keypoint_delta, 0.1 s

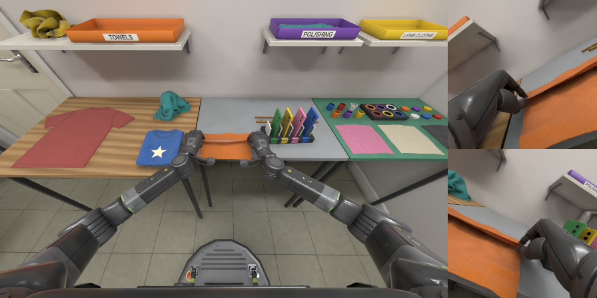R 122 538 490, -21 73 65, 1 -66 75, 0, tips 15 40 125, 16 53 126, 6 45 63, -10 42 57, -22 42 51. L -102 539 500, 17 73 66, 0 67 -74, 0, tips 14 -36 124, 17 -47 124, 7 -45 63, -10 -43 56, -22 -42 51. Base. Head 0 47. Camera 565, 0 78 63, 100 0 0

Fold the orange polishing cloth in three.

R500498503500503495500496503t500490499i499510499m500500505r500498507l500498506 L500498502499503496499495505t501506500i498484502m500501509r500502507l501502506 B500500500
